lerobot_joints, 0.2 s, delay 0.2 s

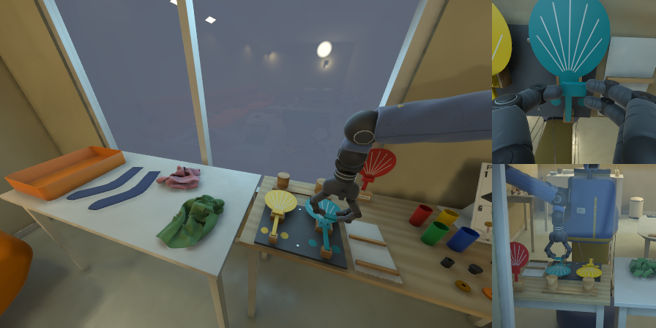R joints 121 32 -117 118 -69 18 -97, 668 -123 91, 0 0 -100, 1 -100 0, 36, tips 0 -30 159, 15 28 160, -15 28 160. Torso joints 519. Camera 141 26 580, 81 30 -50, 34 -94 0
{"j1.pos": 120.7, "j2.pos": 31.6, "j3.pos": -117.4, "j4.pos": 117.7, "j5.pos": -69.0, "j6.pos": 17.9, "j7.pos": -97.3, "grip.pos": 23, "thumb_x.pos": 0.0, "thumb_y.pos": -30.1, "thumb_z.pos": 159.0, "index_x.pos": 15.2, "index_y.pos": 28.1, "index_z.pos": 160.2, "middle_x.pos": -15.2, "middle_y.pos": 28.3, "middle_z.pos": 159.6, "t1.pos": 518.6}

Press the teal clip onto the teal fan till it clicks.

{"j1.pos": 118.9, "j2.pos": 30.7, "j3.pos": -117.3, "j4.pos": 118.1, "j5.pos": -68.2, "j6.pos": 16.2, "j7.pos": -95.9, "grip.pos": 14, "thumb_x.pos": 0.0, "thumb_y.pos": -25.1, "thumb_z.pos": 157.3, "index_x.pos": 15.2, "index_y.pos": 23.3, "index_z.pos": 158.3, "middle_x.pos": -15.2, "middle_y.pos": 23.4, "middle_z.pos": 157.7, "t1.pos": 518.6}
